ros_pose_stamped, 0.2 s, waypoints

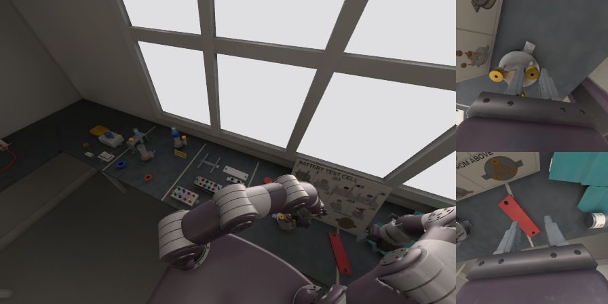R 413 -451 134, -1 1 -100, -11 -99 -1, 50. L 398 -167 77, 0 -1 -100, -97 -26 0, 32. Base. Camera 14 29 916, 60 28 -75, 42 -91 0
right_pose: {position: {x: 0.4133, y: -0.4508, z: 0.1336}, orientation: {x: -0.999, y: 0.053, z: 0.006, w: 0.005}}
right_gripper: {position: 0.0503}
left_pose: {position: {x: 0.3982, y: -0.1669, z: 0.0769}, orientation: {x: 0.793, y: -0.609, z: 0.001, w: 0.003}}
left_gripper: {position: 0.0321}
base: {forward: 0.0000, left: 0.0000, turn_left: 0.000}

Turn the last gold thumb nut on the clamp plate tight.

right_pose: {position: {x: 0.4131, y: -0.4506, z: 0.1338}, orientation: {x: -0.999, y: 0.053, z: 0.007, w: 0.006}}
left_pose: {position: {x: 0.3981, y: -0.1669, z: 0.0769}, orientation: {x: 0.792, y: -0.611, z: 0.001, w: 0.003}}
left_gripper: {position: 0.0161}
base: {forward: 0.0001, left: -0.0004, turn_left: 0.000}
